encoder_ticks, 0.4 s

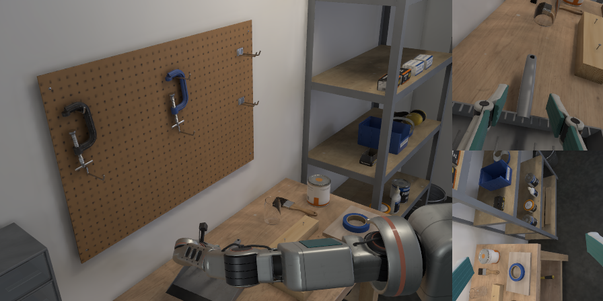R joints 151 48 -84 102 -124 136 44, 427 -288 651, 68 0 -73, -45 -79 -42, 144. L joints 94 91 -123 68 -30 63 -116, 501 690 85, 67 -48 -57, -58 -81 1, 56. Torso joints 359. Camera -839 732 1176, 89 -5 -44, -7 -100 -4
3771,2598,1097,3209,634,3594,2551,144,3122,3089,647,2818,1701,2760,731,56,359

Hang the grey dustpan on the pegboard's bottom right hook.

3771,2598,1097,3209,634,3595,2551,144,3071,3036,615,2794,1820,2721,667,56,359
